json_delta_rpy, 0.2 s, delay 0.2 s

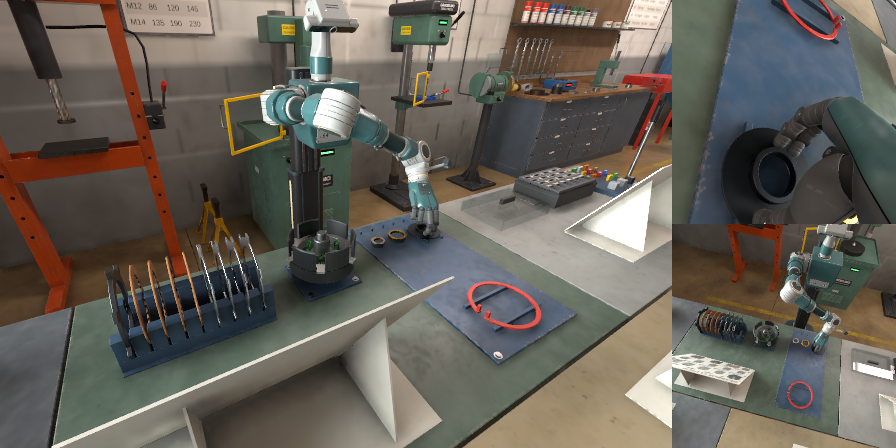R 497 122 25, 1 0 -100, 94 -35 1, 56, tips 15 6 124, 24 78 125, 6 77 125, -10 40 66, -21 39 60. Base. Camera 1120 -559 524, -75 44 -49, 50 87 2

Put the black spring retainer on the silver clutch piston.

{"arm": {"grip": 0.32, "thumb": {"thumb_x": 1.2, "thumb_y": 19.4, "thumb_z": -4.1}, "index": {"index_x": 0.0, "index_y": -9.8, "index_z": -2.0}, "middle": {"middle_x": -0.6, "middle_y": -8.7, "middle_z": -3.1}, "ring": {"ring_x": 0.0, "ring_y": -0.1, "ring_z": -2.9}, "little": {"little_x": 0.1, "little_y": 0.0, "little_z": -2.7}}}
